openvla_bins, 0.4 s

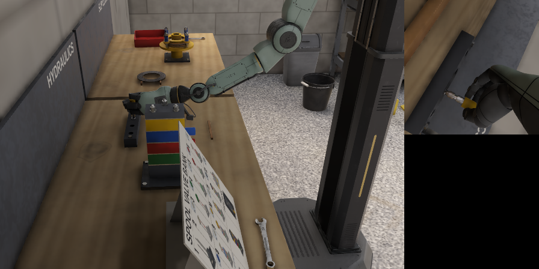R -256 -118 1454, -74 -16 65, -65 38 -66, 18, tips 19 37 148, 31 74 150, 8 74 149, -14 49 76. Base. Camera 733, 1 -87 -50

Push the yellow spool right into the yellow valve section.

128 111 118 128 128 128 7 128 128 128 128 128 128 128 128 128 128 128 125 128 128 128
